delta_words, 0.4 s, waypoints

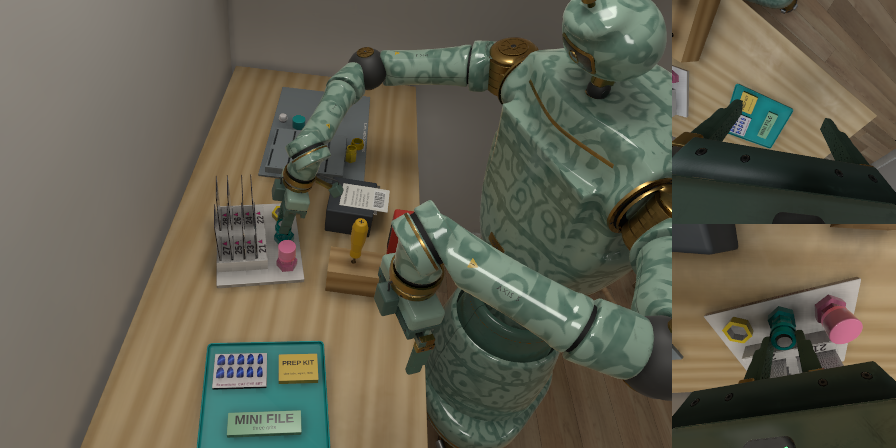R -48 884 822, -22 97 -3, 15 0 -99, 32. L 147 678 423, 0 100 0, 30 0 -95, 110. Base. Camera 955, 6 73 68, 100 -8 0

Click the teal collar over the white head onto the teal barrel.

R down 3 tipaway 1 tipright 2 close 32
